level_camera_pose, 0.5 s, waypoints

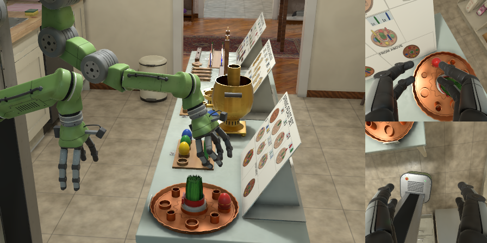R -280 668 1186, 6 100 4, -18 5 -98, 126, tips 18 -74 147, 18 74 147, -18 74 147, -18 -74 147. L 117 717 1349, 43 87 -26, -51 0 -86, 50, tips 19 33 146, 18 -33 146, -18 -32 146, -18 33 146. Base. Camera 869, 0 40 92, 100 0 0
R430667547506600504482505402126t500500500i500500500m500500500r500500500 L529679587543587474449500414050t500500500i500500500m500500500r500500500 B500500500

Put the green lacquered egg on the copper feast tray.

R430667547505600504482505402126 L520672628530586459419500441051t500501500i500499500m500499500r500501500
